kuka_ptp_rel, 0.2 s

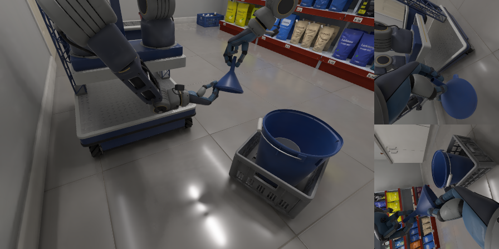R joints 3 80 30 118 -68 -65 123, 531 228 427, -19 85 49, 53 51 -68, 0, tips 13 32 104, 16 43 106, 4 43 104, -11 44 102. L joints 9 41 -38 112 31 77 133, 505 313 485, 27 -29 -92, 88 47 11, 9, tips 13 -27 104, 20 -48 105, 5 -51 104, -9 -36 47. Torso joints 105. Camera 1003 -139 735, -67 36 -65, 45 89 3

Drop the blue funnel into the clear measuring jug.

L: GRIP(9.1)
L: SET_thumb({thumb_x 0.3, thumb_y 7.9, thumb_z 2.1})
L: SET_index({index_x 0.7, index_y -4.6, index_z 1.7})
L: SET_middle({middle_x 0.0, middle_y -5.3, middle_z 1.6})
